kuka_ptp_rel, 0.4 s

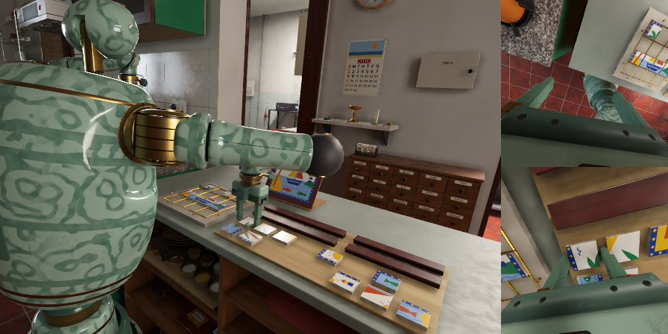R joints 95 57 -100 122 -130 95 46, 419 -237 26, 0 0 -100, -13 -99 0, 59. L joints 147 64 -108 117 163 -127 98, 400 304 294, 0 0 -100, 0 -100 0, 110. Torso joints 256. Base. Camera -278 -662 413, 82 50 -26, 53 -84 6

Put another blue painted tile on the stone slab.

R: PTP_REL {A1 -0.05, A2 -0.05, A3 -0.05, A4 -0.12, A5 0.04, A6 0.01, A7 -0.07}
R: GRIP(45.2)
